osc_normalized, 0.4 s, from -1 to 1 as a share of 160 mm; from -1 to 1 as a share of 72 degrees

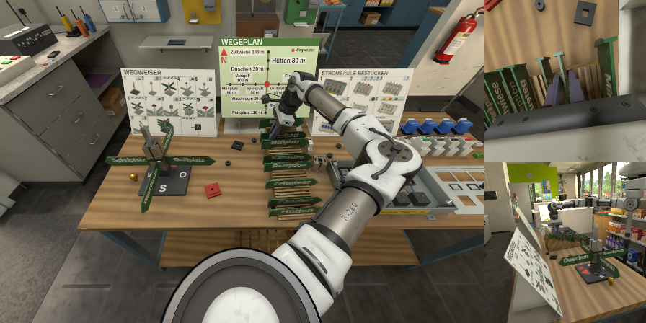R 821 -131 949, -2 29 -96, 100 4 -1, 15. Base. Camera 247 -1 1463, 65 -1 -76, -2 -100 0

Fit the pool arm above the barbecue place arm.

[0.000, -0.001, -0.048, 0.000, 0.000, 0.000, 1.00, 0.000, 0.000, 0.000]
